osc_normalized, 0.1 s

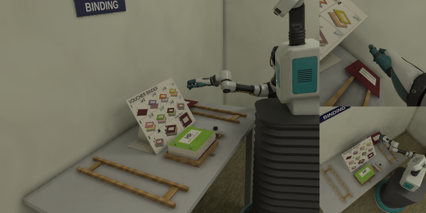R 513 -382 130, 55 -10 -83, 81 -15 56, 0, tips 64 96 80, 23 80 105, 5 84 111, -13 78 106, -32 69 91. Base. Camera 334 1278 696, 22 -91 -36, -97 -20 -9

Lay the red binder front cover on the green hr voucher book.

[0.000, 0.000, 0.000, 0.000, 0.000, 0.000, 1.00, 0.000, 0.000, 0.000, 0.000, 0.000, 0.000, 0.000, 0.000, 0.000, 0.000, 0.000, 0.000, 0.000, 0.000, 0.000, 0.000, -0.030, 0.000]
